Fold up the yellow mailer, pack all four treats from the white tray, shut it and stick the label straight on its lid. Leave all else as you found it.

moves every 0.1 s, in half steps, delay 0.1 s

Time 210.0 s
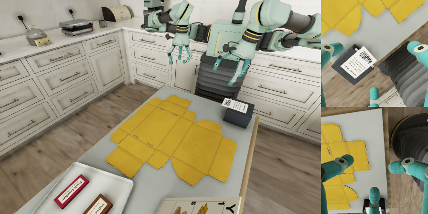C540 R526583449498600497592503538055t500456646i527516634m473516634e485545504 L574577396480598508428481567111t500566647i554469647m446469647e653536395

R545488486500452503500t500511491i499499499m501499499 L468494479502514514500t500496500i496503500m504503500
R545488486499452502500t500508499i492496497m508496497 L468494479501512513500t500496500i496503500m504503500
R545490486499452502500t500495505i499500500m501500500 L466494478501512513500t500496500i496503500m504503500
R544490487499454502500t500497501 L466494478501512513500t500496500i496502500m504502500
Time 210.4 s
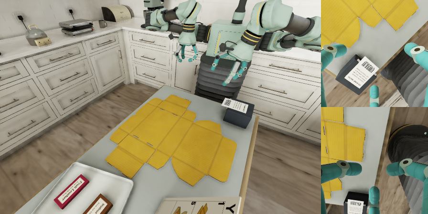C540 R533582447497600496578505562040t500471634i524514632m476514632e489542498 L568576392474596511435474572100t500561647i549472647m451472647e650538395

R544490487500454503500t500501496 L468494479501514513500t500496500i496502500m504502500
R545490486500454503500t500505495 L468494479499514514500t500496500i496502500m504502500
R545492486500452503500t500501498i498499499m502499499 L468494479499512514500t500496500i496502500m504502500
R547492487500452503500t500508495i489493494m511493494 L468496479499512514500t500496500i496503500m504502500
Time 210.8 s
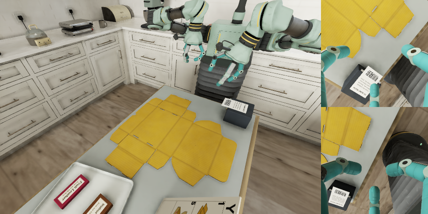C540 R540580444497600496559506581041t500470633i524514632m476514632e492539493 L562575388468594513443470577090t500556647i545474647m455474647e647540395

R545492486499452504500t500501500i500500501m500500501 L468496479499512514500t500497500i496503500m504503500
R545492486499454504500i503502502m497502502 L467496481499512514500t500496500i496503500m504503500
R545492486499454504500 L467496481499512514500t500496499i496502498m504503498
R545494486500454503500 L466496478499512514500t500495500i495502497m504502497
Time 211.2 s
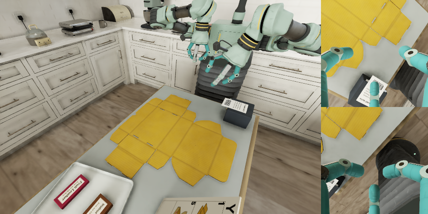C540 R547579441496600495534507594035t500473632i521512632m479512632e497536487 L556575384462591516451465580080t500551647i540477647m460477647e643542395

R545494486500452503500 L466496478499512514500t500495500i495502495m505502495
R545494486500452503500 L467496481499512514500t500495500i496502494m505502494
R544494487499452504500 L467496481498512513500t500495497i496502494m504502494
R545494488499454504500 L467496481498512513500t500495496i496502494m504502494
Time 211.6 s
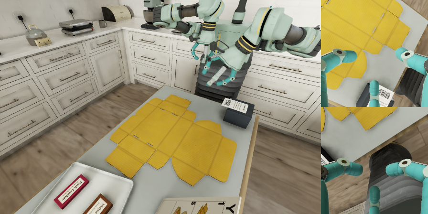C540 R555579438495600494507507600040t500472633i524514633m476514633e501534482 L550575381456588519460462583066t500545647i534480642m466480642e638544396

R544494487499454504500 L468496479498512513500t500495494i496503494m504502494
R545494486500454503500 L468496482499512514500t500495495i496503495m504503495
R545494486500454503500 L473496483499510512500t500495494i496503497m504503497
R545494486500454503500 L476496485499508512500t500496495i496502499m504503499
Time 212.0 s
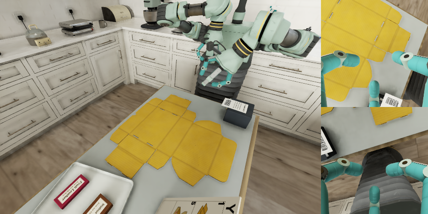C540 R562578436495600492480506598040t500472633i524514633m476514633e507531477 L544574377451584522469460586053t500538640i528484634m472483634e631545398

R544494487499454504500 L481496489499506509500t500496495
R540494489499458504500 L486498492500506507500t500497496i495503500m505503500
R527494493499470502500e518502481 L491498499499504504500t500496497i495503499m505503499
Lt500496499i495503500m505503500
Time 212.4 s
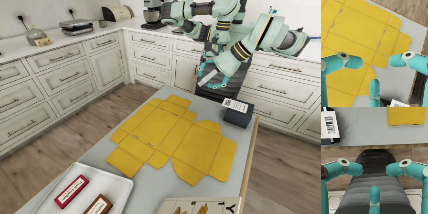C540 R569578433495599491454505589040t500472633i524514633m476514633e512529473 L540574374447581524476458588043t500533634i524486633m476486633e626545400

R504498501 Lt500496500i495503500m505503500
R502498501500500500500 Lt500497500i496503500m505502500
Lt500494500i495503500m505503500
Lt500494500i495503500m505503500
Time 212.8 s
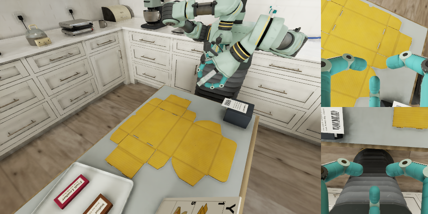C540 R571577433495599491448505585040t500472633i524514633m476514633e513529472 L539574374446581524477458588031t500528633i518490633m482490633e625545401

Lt500495500i495502500m505503500
Lt500495500i495503500m505503500
R502496504 L505496506t500495500i495503500m505503500
Lt500495500i495503500m505503500
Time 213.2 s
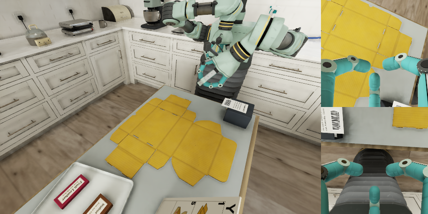C540 R571577433495599491449505586040t500472633i524514633m476514633e513529472 L539574374446581524477458588018t500522633i513493633m488493633e625545401

Lt500495499i495503499m505503499
Lt500495499i495503499m505503499
Lt500495500i495503500m505503500
Lt500495500i496502500
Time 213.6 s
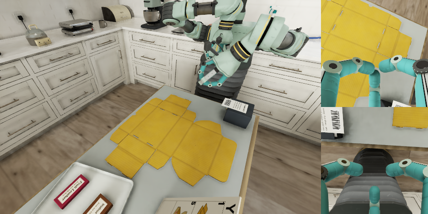C540 R571577433495599491449505586040t500472633i524514633m476514633e513529472 L539574374446581524477458588005t500515632i507496633m493496633e625545401

Lt500495500m503501499
L503498507t500495500 B500499500
Lt500495500 B500493499
Lt500495500 B501483498
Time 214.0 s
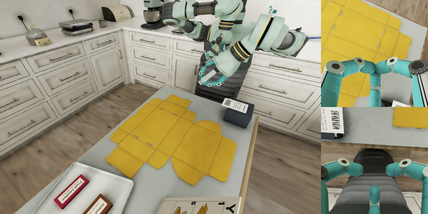C540 R571577433495599491449505586040t500472633i524514633m476514633e513529472 L539574374446581524477458588000t500510633i507497634m494497634e625545401

L498498506t500498499i495502497m505502497 B502470497
Lt500498498i494503496m506503496 B502459496
B502449495
Lt500497498 B503441494
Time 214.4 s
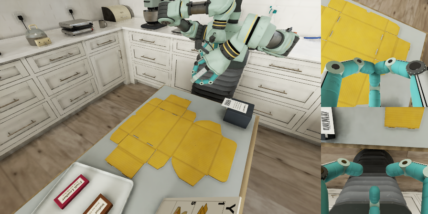C540 R562577437495599491449505586040t500472633i524514633m476514633e503529477 L529574379446581525478458588000t500508633i506496635m493497635e615545405

B503434493
B503431492
R500498503 B503429492
B503430493
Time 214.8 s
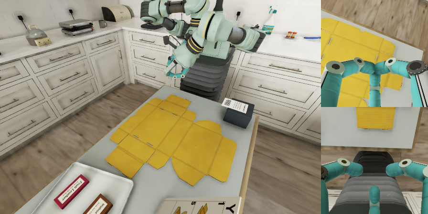C540 R537577450495599491451505587040t500472633i524514633m476514633e480529491 L503574393447581526479458588000t500508633i506497635m493497635e590545417

B503433493
B502439493
B502446494
B502456496
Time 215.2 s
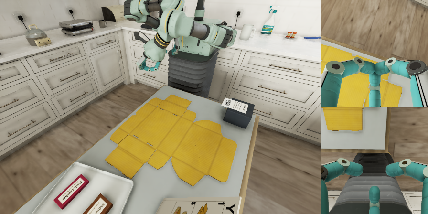C540 R510577465495599491453506588040t500472633i524514633m476514633e456529506 L476574408448581527481458589000t500508633i506497635m493497635e564545430

B502467497
B501479497
B501490499
B500495504
